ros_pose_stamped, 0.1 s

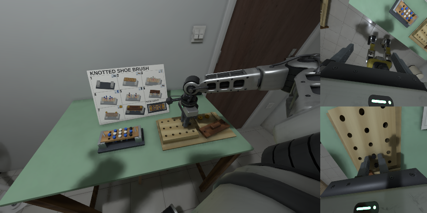R 369 -341 67, 0 0 -100, 94 -35 0, 25. L 304 156 407, 0 0 -100, 0 -100 0, 110. Base. Head -31 39. Camera 113 -44 471, 67 -40 -63, -52 -86 0
right_pose: {position: {x: 0.3688, y: -0.3410, z: 0.0666}, orientation: {x: 0.821, y: 0.571, z: 0.000, w: 0.000}}
right_gripper: {position: 0.0245}
left_pose: {position: {x: 0.3037, y: 0.1564, z: 0.4069}, orientation: {x: -1.000, y: -0.001, z: -0.001, w: 0.001}}
left_gripper: {position: 0.1100}
base: {forward: 0.0000, left: 0.0000, turn_left: 0.000}
head: {pan: -0.541, tilt: 0.681}

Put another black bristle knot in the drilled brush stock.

right_pose: {position: {x: 0.3688, y: -0.3410, z: 0.0591}, orientation: {x: 0.821, y: 0.571, z: 0.001, w: 0.000}}
base: {forward: -0.0002, left: 0.0000, turn_left: 0.000}
